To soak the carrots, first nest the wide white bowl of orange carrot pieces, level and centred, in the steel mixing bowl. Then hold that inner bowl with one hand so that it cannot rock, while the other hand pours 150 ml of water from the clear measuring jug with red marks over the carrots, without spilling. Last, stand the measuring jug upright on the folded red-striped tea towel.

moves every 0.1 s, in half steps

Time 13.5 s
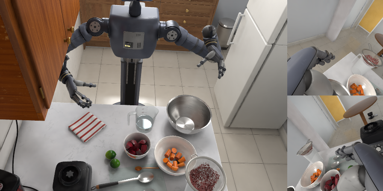C547 R457729465594534493494498400096t515488623i521606624m504606625r487607622l472604602e380748558 L603709498452552429415493552096t515512623i521394624m504394625r487393622l472396602e636748580

hold
R500506500 L500506500
R500520500e500518500 L500520500e500520500
R500534500e500536500 L500534500e501534498
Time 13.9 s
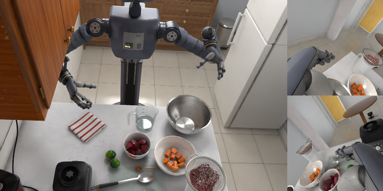C547 R457732465594534493494498400096t515488623i521606624m504606625r487607622l472604602e380750558 L603712498452552429415493552096t515512623i521394624m504394625r487393622l472396602e636751580

R500544500e500544500 L500544500e500544500
R500544500e500544500 L500544500e499544502
R500538500e501542498 L500538500e503538499
R500522500e499528497 L500522500e504522497
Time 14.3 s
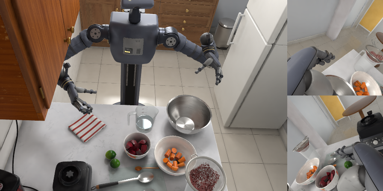C547 R457741465594534493494498400096t515488623i521606624m504606625r487607622l472604602e380760558 L603721498452552429415493552096t515512623i521394624m504394625r487393622l472396602e636760580

hold
hold
hold
hold
hold
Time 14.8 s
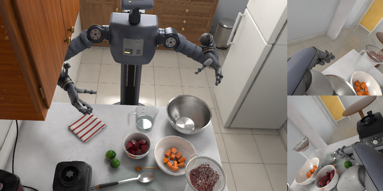C547 R457741465594534493494498400096t515488623i521606624m504606625r487607622l472604602e380761558 L603721498452552429415493552096t515512623i521394624m504394625r487393622l472396602e636761580

R511500501497496505500 L498508490496508494500t500493501i500507501m500507500r500508500l500505503
R523500503495492511500 L497514480495516488500t500489501i500512501m500512500r500512500l500509505
R534500504494488517500 L497518471493522483500t500488501i500513501m500512500r500512500
R540502505492486521500 L495520466492526480500t500488500i500511500m500512500r500512500l501510504
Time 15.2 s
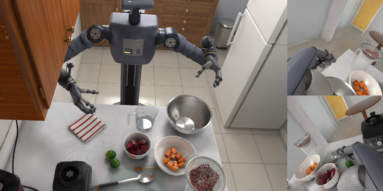C547 R461741466591540497500494400096t515488623i521606624m504606625r487607622l472604602e382761554 L603724494449554433421502561082t515502624i521406626m504404625r488404622l472403606e634765580

R542502506489484521500 L496522464492528480500t500488500i500511500m500512500r500512500l501510503
R544500507489484521500 L493522465490530479500t500487500i500511500m500512500r500512500l501509502
R544500507492484521500 L493522465490528479500t500487500i500511500m500512500r500512500l500513501
R544500507492484521500 L493522465490528479500t500489500i500511500m500512500r500512500l500512500
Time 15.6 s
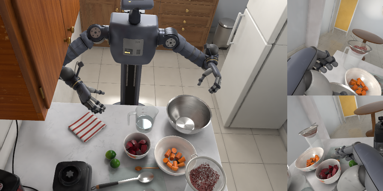C547 R471742467584555504513488402096t515488623i521606624m504606625r487607622l472604602e386760546 L601729486444558441438518576053t515487624i521419626m504419625r488419622l473416609e632769581

R544500507489484521500 L495522466490528479500t500491500i500505500m500505500r500505500l500510500
R544502507489484521500 L495520466490528479500t500498500i500506500m500505500r500505500l500504500
R546502508491484522500 L493520465490528479500t500498500i500503500m500503500
R544500507491486522500 L493520465490528479500m500502500
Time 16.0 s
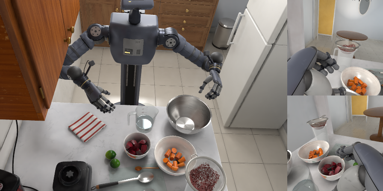C547 R480743469572568510528484405096t515488623i521606624m504606625r487607622l472604602e391757537 L600734479442564449460531586038t515480624i521427626m504427625r488427622l473425609e632768580

R544500507490486520500 L493520465490528479500t500491498i500506499m500503499
R546502508490484520500 L493520465490528479500t500498500i500501500m500501500
R546502508491484522500 L493522465490528479500i500499500
R544500507491484522500 L493522465490528479500t500503501
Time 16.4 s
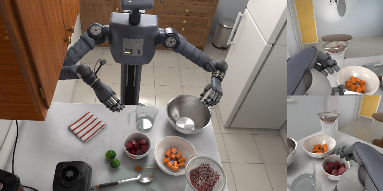C547 R490744471559580512541483411096t515488623i521606624m504606625r487607622l472604602e398754529 L598739471442570458485542590032t515477624i521430625m504428625r488427622l473425609e633765576

R545502505490484520500 L493520465490528479500
R546502508490484520500 L493520465490528479500
R546502508491484522500 L491520464490528479500
R546502508491484522500 L490520466490528479500
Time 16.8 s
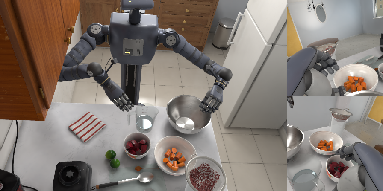C547 R499745472543589512555484418096t515488623i521606624m504606625r487607622l472604602e406749520 L596744463445576465512548587035t515478624i521428625m504428625r488427622l473425609e632763567

R546502508489484521500 L492522467491528478500
R545502509490484520500 L493522465491528478500
R545502509490486520500 L491520464490528479500
R543502508491486522500 L490520466490528479500
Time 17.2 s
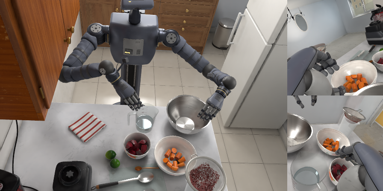C547 R509746474527596509566488426096t515488623i521606624m504606625r487607622l472604602e415744513 L595749456451582471538550578035t515478624i521428625m504428625r488427622l473425609e628762555

R545502509491484522500 L490520466490528479500
R546504508490484520500 L492520467490528479500
R546504508490484520500 L492520467490528479500
R543502508490486520500 L492520467490526479500
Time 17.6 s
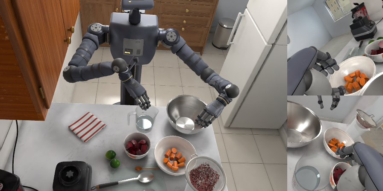C547 R518747475510599505576495436096t515488623i521606624m504606625r487607622l472604602e426737508 L593754448459588475561547564035t515478624i521428625m504428625r488427622l473425609e622760543

R536502509492488516500 L492518471492522480500
R528502507494490512500 L493514478494518486500
R514500503496494507500 L495506488496512491500
R504498502
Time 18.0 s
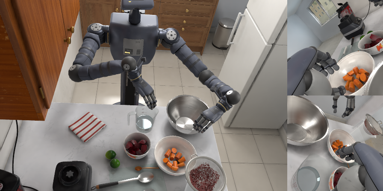C547 R524747476500600500581500442096t515488623i521606624m504606625r487607622l472604602e433733506 L592757443465591476575542552035t515478624i521428625m504428625r488427622l473425609e618756535

R499500502500500500500
hold
hold
Rt500497499i500504498m500502499
Rt500489495i500511494m500508495r500505498l500502499
